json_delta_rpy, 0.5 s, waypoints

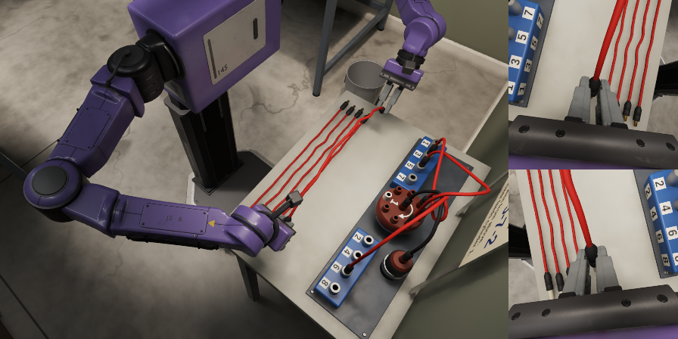R 475 -218 118, 0 53 -85, 100 -1 0, 14. L 454 236 120, 6 -52 -85, -99 -12 1, 14. Base. Camera 645 -455 867, -37 34 -86, 73 69 -4

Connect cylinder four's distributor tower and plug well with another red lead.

{"right": {"position": {"x": 31.2, "y": 20.7, "z": 42.5}, "rotation": {"roll": 29.5, "pitch": -0.3, "yaw": -20.5}, "grip": 0.00}, "left": {"position": {"x": 40.5, "y": -50.3, "z": 41.9}, "rotation": {"roll": -28.8, "pitch": -3.5, "yaw": 23.3}, "grip": 0.00}}
